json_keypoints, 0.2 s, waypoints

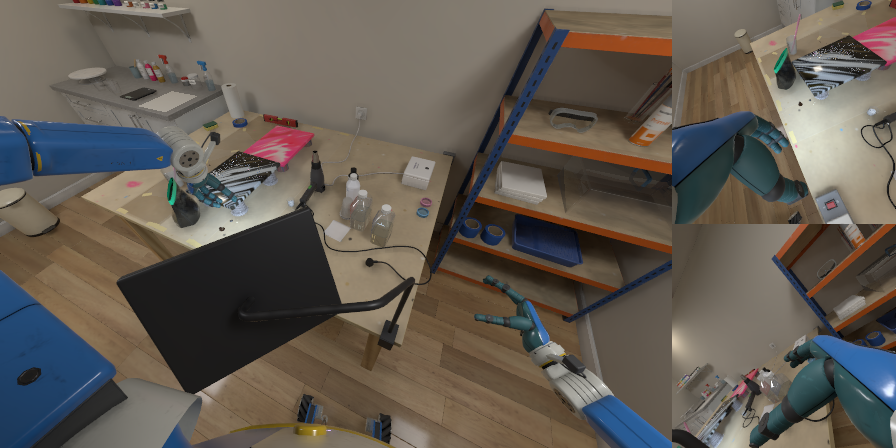R 479 -297 332, 37 93 -9, 93 -37 0, 96, tips 15 -12 123, 21 106 124, 4 106 125. L 594 440 426, 24 -43 -87, -10 -90 42, 58, tips 15 -11 125, 21 -84 126, 4 -83 125. Base. Camera 136 4 912, 65 15 -74, 21 -98 -1
{"right": {"points": [435.4, -408.6, 342.7, 425.4, -276.1, 332.2, 533.3, -318.7, 332.4], "thumb": [15.0, -12.0, 123.1], "index": [21.2, 105.6, 124.3], "middle": [4.0, 106.3, 125.3]}, "left": {"points": [565.4, 490.9, 530.3, 589.8, 404.5, 441.7, 597.5, 474.8, 409.4], "thumb": [15.2, -10.7, 124.6], "index": [21.1, -83.5, 125.6], "middle": [4.2, -83.3, 125.5]}, "base": [0.0, 0.0, 0.000]}

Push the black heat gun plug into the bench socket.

{"right": {"points": [432.0, -403.3, 346.0, 422.2, -270.8, 335.0, 530.0, -313.5, 335.6]}, "left": {"points": [561.5, 497.2, 529.7, 586.2, 410.6, 441.4, 593.9, 480.4, 409.0], "thumb": [15.4, -10.5, 124.6], "index": [21.0, -83.0, 124.7], "middle": [4.2, -83.1, 125.4]}, "base": [-28.2, 35.9, -0.037]}
